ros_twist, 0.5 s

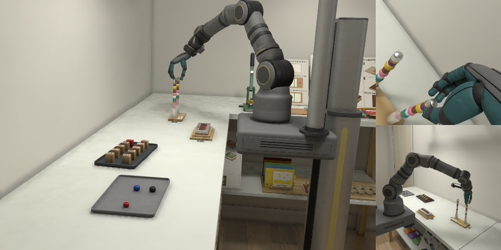R 447 -334 974, -2 -1 -100, 99 17 -2, 17, tips 13 25 105, 21 54 106, 6 54 105. Base. Camera 182 1402 1174, 12 -97 -23, -99 -13 3

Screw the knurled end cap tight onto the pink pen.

twist: {linear: {x: -0.002, y: 0.001, z: 0.000}, angular: {x: 0.00, y: 0.01, z: 0.16}}
gripper: {position: 0.000}
thumb: {thumb_x: 0.000, thumb_y: 0.007, thumb_z: -0.001}
index: {index_x: -0.001, index_y: -0.011, index_z: -0.001}
middle: {middle_x: 0.000, middle_y: -0.013, middle_z: -0.001}
cmd_vel: {linear: {x: 0.000, y: 0.000}, angular: {z: 0.000}}
